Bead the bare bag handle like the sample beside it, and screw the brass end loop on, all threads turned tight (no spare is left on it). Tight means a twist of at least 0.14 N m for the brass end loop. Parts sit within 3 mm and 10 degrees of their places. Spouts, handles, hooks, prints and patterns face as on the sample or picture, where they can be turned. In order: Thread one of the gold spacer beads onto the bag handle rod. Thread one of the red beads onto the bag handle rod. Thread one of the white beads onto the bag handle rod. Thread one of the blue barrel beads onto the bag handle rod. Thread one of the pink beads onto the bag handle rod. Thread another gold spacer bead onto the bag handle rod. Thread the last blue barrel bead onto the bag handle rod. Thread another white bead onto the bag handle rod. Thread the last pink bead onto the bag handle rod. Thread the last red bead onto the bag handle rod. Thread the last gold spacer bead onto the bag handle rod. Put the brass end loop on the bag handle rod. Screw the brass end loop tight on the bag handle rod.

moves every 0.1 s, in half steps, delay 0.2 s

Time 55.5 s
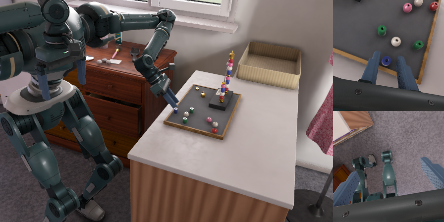C531 R438597438501600500443500418110e370556406 L520658527563576486478500402029e506590602

L506508499
L508520499
L508528499
L504530499
L502528498
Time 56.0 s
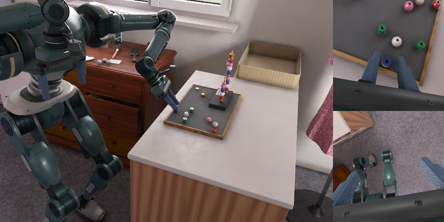C531 R438597438501600500443500418110e370556406 L521662527563576486478500402029e506591602

L500522500
L500512500
hold
hold
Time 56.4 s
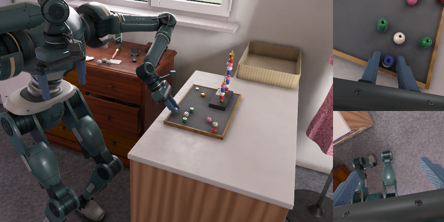C531 R438597438501600500443500418110e370556406 L521666527563576486478500402029e506593600

L500500500500500500471
hold
hold
hold
hold
